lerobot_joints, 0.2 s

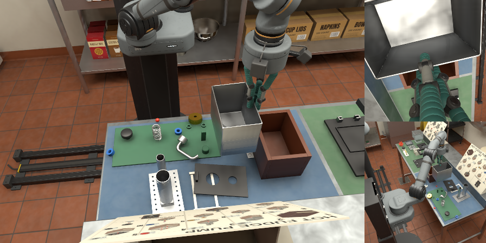R joints 0 -41 45 44 -35 110 65, 563 308 1032, 0 1 -100, -86 -51 -1, 8. Torso joints 735. Base. Camera 1080 84 1571, -66 3 -75, 9 100 -3
{"j1.pos": -0.4, "j2.pos": -41.2, "j3.pos": 45.3, "j4.pos": 44.1, "j5.pos": -35.2, "j6.pos": 109.9, "j7.pos": 65.2, "grip.pos": 6, "t1.pos": 734.9, "forward.pos": 0.0, "left.pos": 0.0, "turn_left.pos": 0.0}

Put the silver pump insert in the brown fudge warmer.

{"j1.pos": -2.8, "j2.pos": -39.1, "j3.pos": 45.9, "j4.pos": 43.0, "j5.pos": -36.9, "j6.pos": 111.7, "j7.pos": 64.6, "grip.pos": 0, "t1.pos": 735.0, "forward.pos": 0.0, "left.pos": 30.5, "turn_left.pos": 0.0}
